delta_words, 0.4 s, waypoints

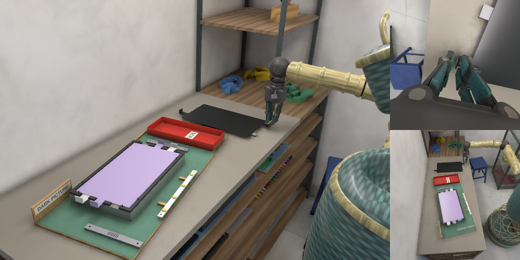R 347 692 1463, -2 100 1, -83 -2 56, 15. Camera 741, 1 46 89, 100 -1 0

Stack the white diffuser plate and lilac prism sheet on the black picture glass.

R left 39 up 50 near 34 cw 5
